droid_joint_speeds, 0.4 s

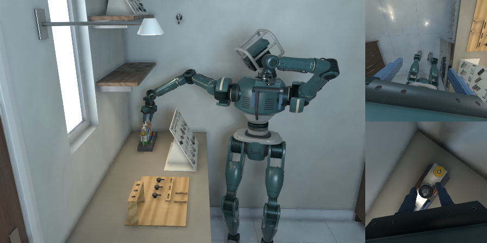R joints 74 129 -107 74 -87 57 64, -34 -785 947, -13 -26 -96, -90 44 0, 47. L joints 134 22 -103 88 -50 97 -116, 411 68 1261, 0 0 -100, 0 -100 0, 110. Torso joints 445. Base. Camera 1857 160 1683, -89 -32 -34, -33 94 -1

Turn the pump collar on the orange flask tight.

[0.37, -0.25, -0.01, -0.81, 0.49, 0.67, -1.40, 0.58, 0.00, 0.01, 0.00, 0.01, 0.00, 0.00, 0.00, 0.00, 0.001, 0.000, 0.000, 0.000]
